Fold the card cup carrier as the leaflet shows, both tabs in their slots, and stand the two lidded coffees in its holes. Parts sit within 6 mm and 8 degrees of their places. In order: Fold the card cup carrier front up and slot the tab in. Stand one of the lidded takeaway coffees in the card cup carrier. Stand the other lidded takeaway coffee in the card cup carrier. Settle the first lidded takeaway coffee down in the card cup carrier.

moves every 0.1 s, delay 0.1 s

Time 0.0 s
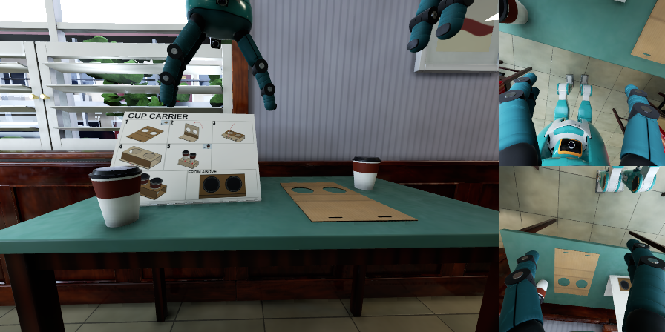C509 R561471300499600500403499477126t500425646i512574647m488574647e622427257 L490483315500600500597500523126t500575645i512426647m488426647e421436288

hold
B500499500
B500497502
B501493504
B501490506
B502487507
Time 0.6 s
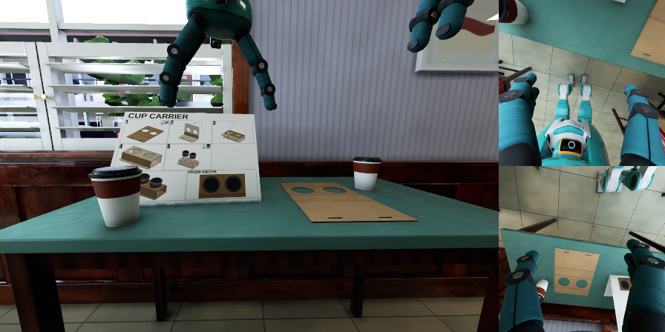C509 R561471300499600500403499477126t500425646i512574647m488574647e622427258 L490483315501600501597499523126t500575645i512426647m488426647e421436288

B502483509
B502480511
B503478513
B503475514
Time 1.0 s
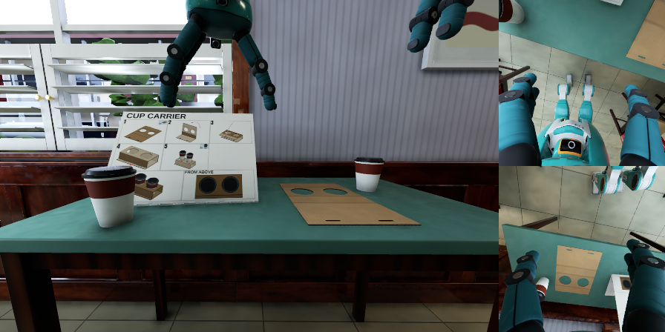C509 R561471300499600500403499477126t500425646i512574647m488574647e622427257 L490483315501600500597499523126t500575645i512426647m488426647e421436288

B503472515
B504470516
B504468517
B504467519
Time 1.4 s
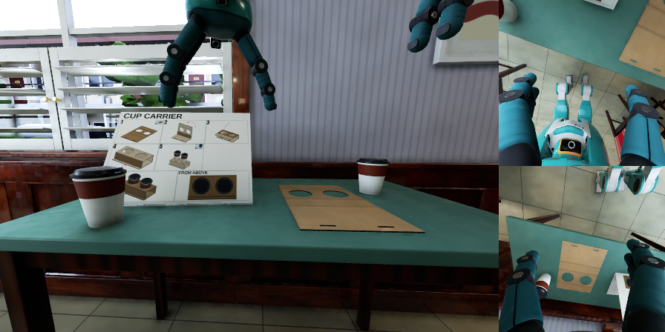C509 R561471300499600500403499477126t500425646i512574647m488574647e623427259 L490483315500600501597499523126t500575645i512426647m488426647e422436288

B505465520
B505463520
B505463520
B505462521
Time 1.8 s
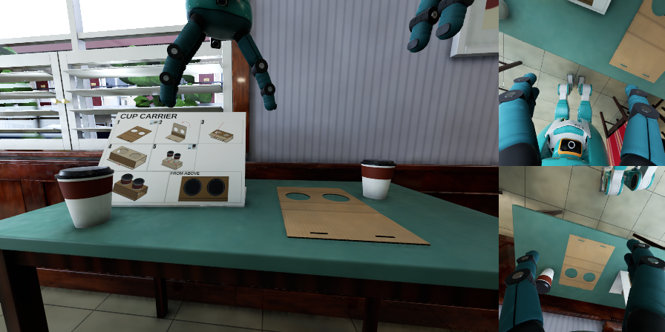C509 R561471300499600500403499477126t500425646i512574647m488574647e622427257 L490483315501600500597499523126t500575645i512426647m488426647e421436288

B505461522
B505461522
B505461522
B505461521
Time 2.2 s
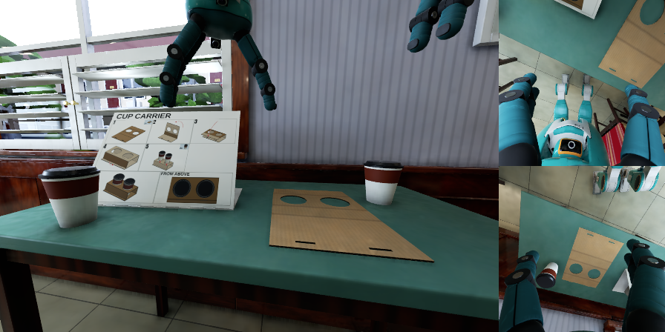C509 R561471300499600500403499477126t500425646i512574647m488574647e623427259 L490483315500600500597499523126t500575645i512426647m488426647e422436288

B505462521
B505463521
B505465520
B504466519
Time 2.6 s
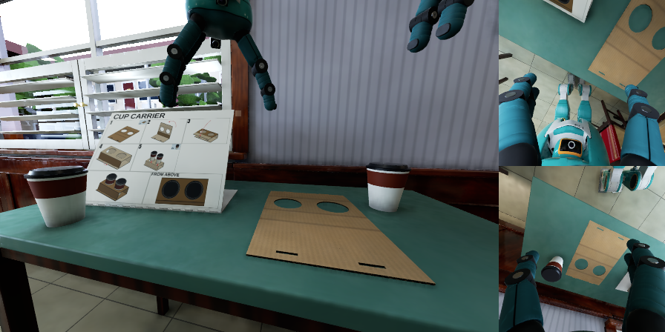C509 R561471300499600500403499477126t500425646i512574647m488574647e623427259 L490483315500600500597500523126t500575645i512426647m488426647e422436288

B504467518
B504470517
B504472516
B503474514
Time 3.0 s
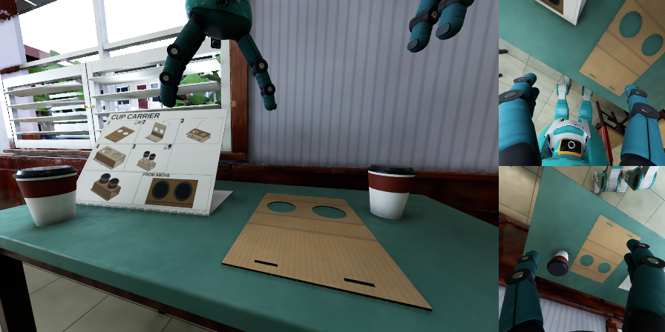C509 R561471300499600500403499477126t500425646i512574647m488574647e623427258 L490483315500600500597500523126t500575645i512426647m488426647e421436288

B503477512
B502480511
B502483510
B502485508
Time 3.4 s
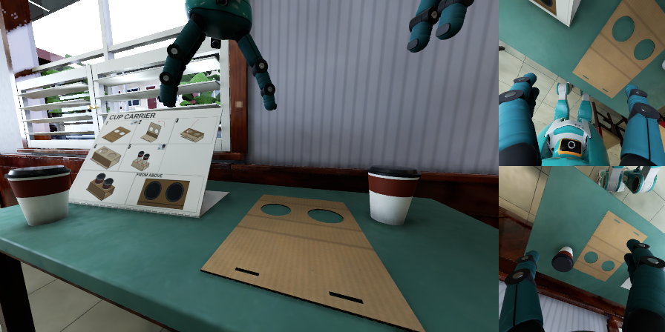C509 R561471300499600500403499477126t500425646i512574647m488574647e622427257 L490483315500600500597500523126t500575645i512426647m488426647e420436288

B501489506
B501492504
B500496503
hold
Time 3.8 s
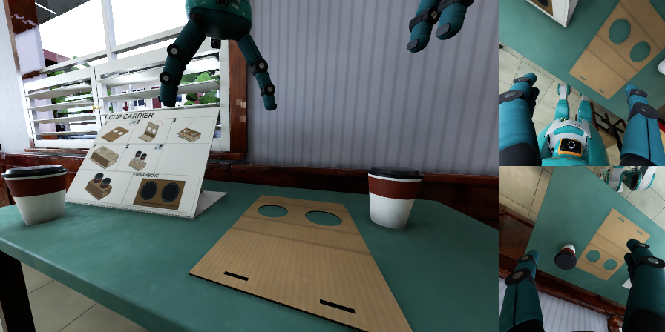C509 R561471300499600500403499477126t500425646i512574647m488574647e622427257 L490483315500600500597500523126t500575645i512426647m488426647e420436288

hold
hold
hold
hold
hold
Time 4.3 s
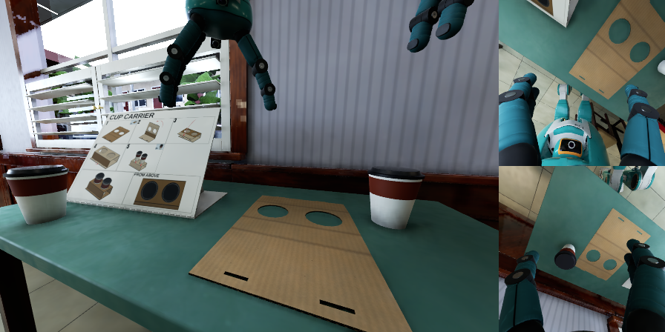C509 R561471300499600500403499477126t500425646i512574647m488574647e622427257 L490483315500600500597500523126t500575645i512426647m488426647e421436288

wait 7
R498503501502501505500t500502500i500498500m500498500 L499503499499499500500
R495505501504502510500t500511500i500489500m500489500 L498506498497499499500
R495506501505502512500t500512500i500488500m500488500 L499507498497499499500
R494507502505502513500t500511500i500489500m500489500 L499506498497498499500
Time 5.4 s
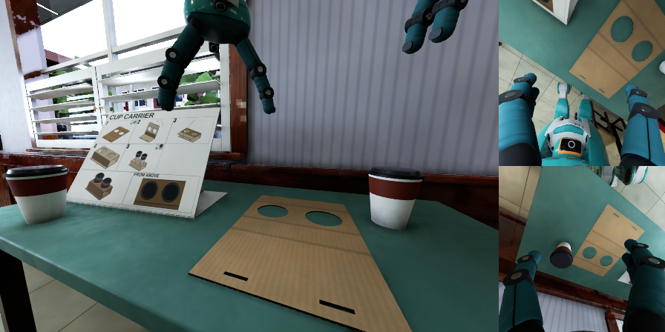C509 R560473300490599504403491478119t500431646i512567647m488567647e624430256 L490485315501600498597499524126t500575645i512426647m488426647e420437288

R493508503504502516500t500508499i500490499m500490499 L498506498496498498500
R491509504504502518500t500506500i500489500m500489500e507510474 L497507498496498498500
R489511506503502521500t500505500i500489500m500489500e509516479 L497508497495497498500
R488513508502501522500t500506500i500488500m500488500e510519485 L498508496495497498500
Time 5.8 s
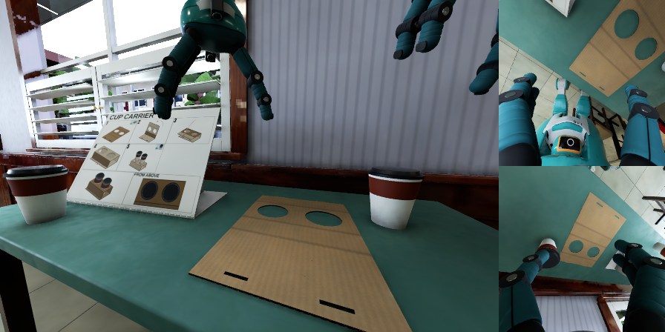C509 R555477303461592512409464480093t500442646i512552647m488552647e628435242 L489488314504600491596498528126t500575645i512426647m488426647e418441289

R486514510500499523500t500507500i500489496m500489496e509520494 L498507497495497498500
R484515511498498522500t500508500i500489492m500489492e507516502 L497507497494496498500
R482516514495497522500t500508500i500487485m500487485 L496508496494495497500
R479518517492496521500t500509497i500495493m500495493 L496509495493495497500
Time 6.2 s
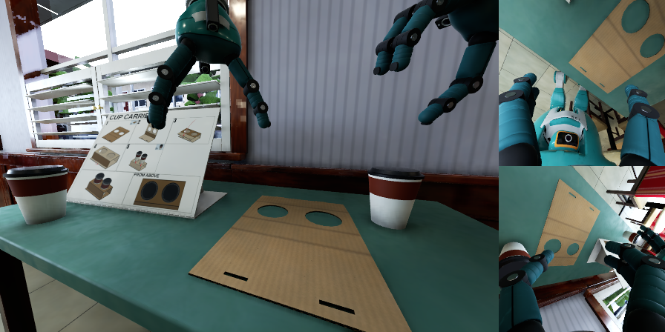C509 R549482307436576510424439480073t500449646i512540642m488540642e631441242 L488491312508598484594498533126t500575645i512426647m488426647e416443289

R475521521489495518500t500509493i500496493m500496493 L496513494492494496500
R472524525486494514500t500509490i500498496m500498496 L495517493491492495500
R470529529483494505500t500509488i500498496m500498496 L493522491489489494500
R470531531482495495500t500504494 L492526490487487494500
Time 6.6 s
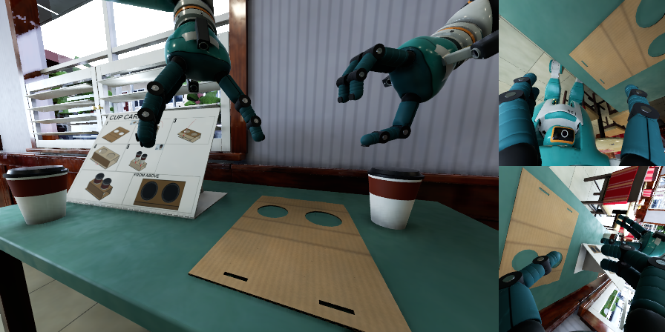C509 R536493318420559488442419490053t500462636i512532632m488532632e629448268 L486499308518594472589496546126t500575645i512426647m488426647e409451289

R474530528485498487500t500503495 L491526490488487494500
R480526523489501482500t500502497 L492522491489489494500
R486523519493503479500t500501502i500498500m500498500 L493518491490490495500
R489522517496505477500t500499502i500499500m500499500 L494517493491491496500
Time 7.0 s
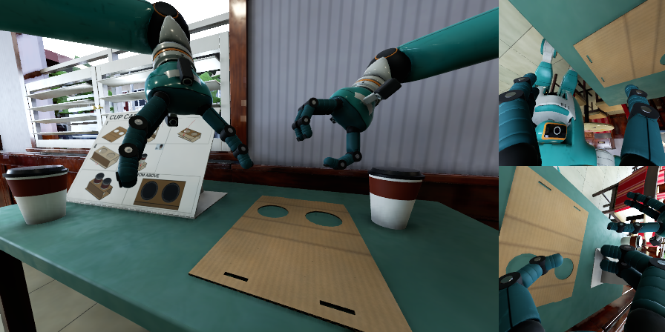C509 R527505329435572475425434504049t500466631i512532631m488532631e618455293 L483508304532586461579498561126t500575645i512426647m488426647e401461286

R492520515499507477500t500501500 L495515494491491496500
R494519514501508478500t500501497i500501500m500501500 L494512494491491496500
R497519513502508479500 L495510494491492496500
R498520512503509479500 L495509495491492497500
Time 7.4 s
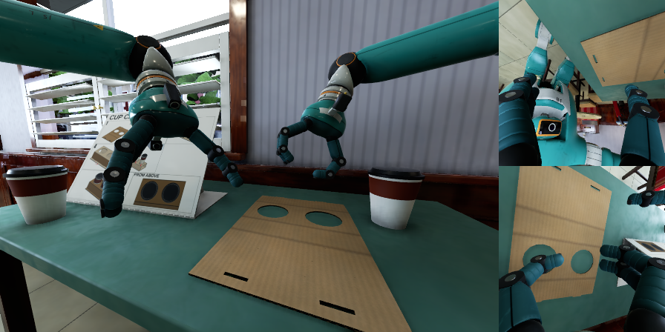C509 R525513334457588479410459513048t500466631i512532631m488532631e611455301 L481513302541579455571502570126t500575645i512426647m488426647e396466284

R499521511505510479500t500500499 L496508496491492497500
R501521511506510480500 L497508496490492497500
R502523510508511481500e479497514 L497509496489492497500
R502525509509511483500e479498513 L497512497489493498500
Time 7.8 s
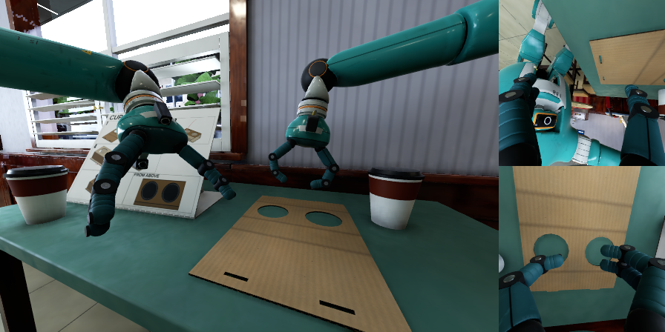C509 R526523340483598489404486525049t500466630i512532631m488532631e601456309 L480517300551570450563510577126t500575645i512426647m488426647e392471281

R502525507507508487500e482501511 L498520497492495498500
R503522505505505492500e489506507 L499525498495497499500e500514499
R502514502 L500518499e501508500
R501505500501501499500 Le500501500
